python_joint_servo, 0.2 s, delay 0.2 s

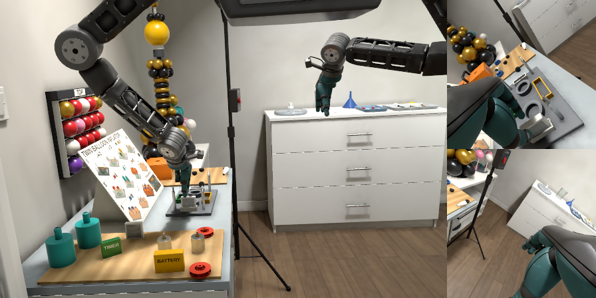R joints 5 43 -47 134 0 -83 61, 370 -139 325, 0 0 -100, 100 -1 0, 96, tips 15 -12 123, 21 106 124, 4 106 125, -13 107 122. L joints 1 62 -72 101 -35 -42 108, 283 332 85, 5 5 -100, -100 -1 -5, 11, tips 16 -29 124, 15 -65 125, 6 -44 67, -11 -41 60. Torso joints 575. Base. Camera -834 117 476, 97 7 -22, 6 -100 -6
right.servo_j([0.088, 0.746, -0.827, 2.338, -0.002, -1.443, 1.058])
right.gripper.move(0.096)
right.move_thumb(0.015, -0.012, 0.123)
right.move_index(0.021, 0.106, 0.124)
right.move_middle(0.004, 0.106, 0.125)
right.move_ring(-0.013, 0.107, 0.122)
left.servo_j([0.018, 1.091, -1.250, 1.758, -0.607, -0.730, 1.890])
left.gripper.move(0.011)
left.move_thumb(0.016, -0.029, 0.124)
left.move_index(0.015, -0.065, 0.125)
left.move_middle(0.006, -0.044, 0.067)
left.move_ring(-0.011, -0.041, 0.060)
torso.move(0.575)
base.move(0.000, 0.000, 0.000)

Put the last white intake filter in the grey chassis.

right.servo_j([0.086, 0.746, -0.828, 2.334, -0.004, -1.440, 1.059])
left.servo_j([-0.109, 1.270, -1.298, 1.827, -0.818, -0.749, 2.195])
left.gripper.move(0.014)
left.move_thumb(0.015, -0.026, 0.125)
left.move_index(0.015, -0.068, 0.125)
left.move_middle(0.006, -0.043, 0.073)
left.move_ring(-0.010, -0.040, 0.065)
torso.move(0.576)
